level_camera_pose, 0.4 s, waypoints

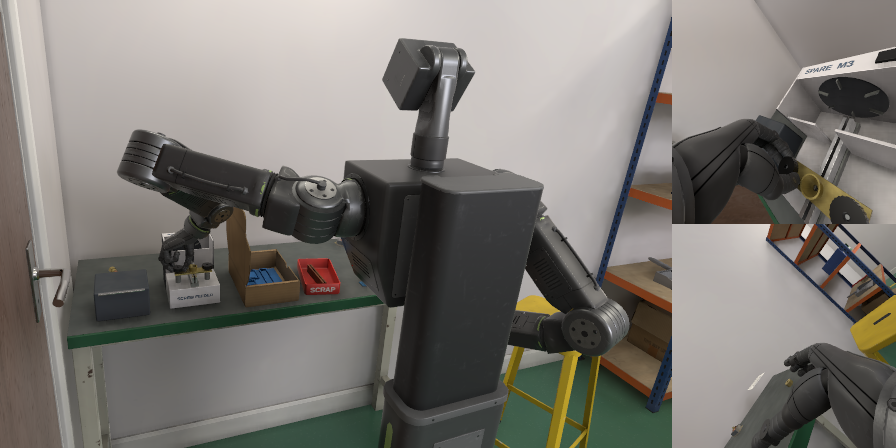R 328 564 1217, -64 -5 76, 77 -4 64, 81, tips 13 -10 103, 18 89 104, 3 90 105, -11 90 102, -24 88 86. L -354 556 1128, 0 100 0, 100 0 -5, 17, tips 14 -25 104, 20 -54 105, 5 -55 104, -8 -34 54, -18 -33 49. Base. Camera 653, 3 34 94, 100 -8 0
R582641554436495576577496564081t500500500i500500500m500500500r500500500l500500500 L411639532500600500600500495017t500500500i500500500m500500500r500500500l500500500 B500500500

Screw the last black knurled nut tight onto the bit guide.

R582641554436494576577496564081 L411639532501600500551500414002t502475489i498513496m500512495r500500497l501499498
